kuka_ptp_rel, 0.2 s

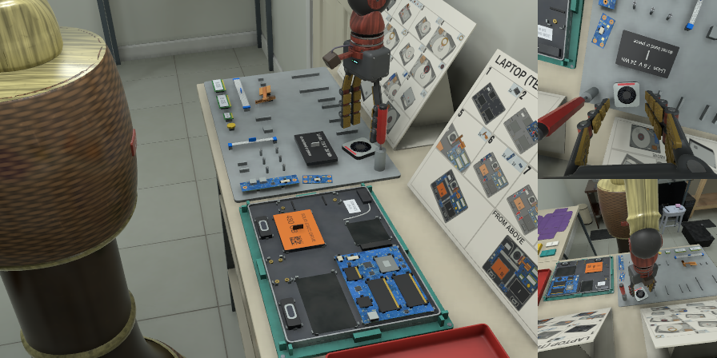R joints -7 40 38 69 0 33 -16, 666 76 915, 0 0 -100, -40 92 0, 72. Torso joints 412. Camera 384 -1005 1539, 6 82 -56, 99 -10 -5

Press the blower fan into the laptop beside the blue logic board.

PTP_REL {A1 0.01, A2 0.29, A3 -0.02, A4 -0.19, A5 0.12, A6 -0.04, A7 -0.24}
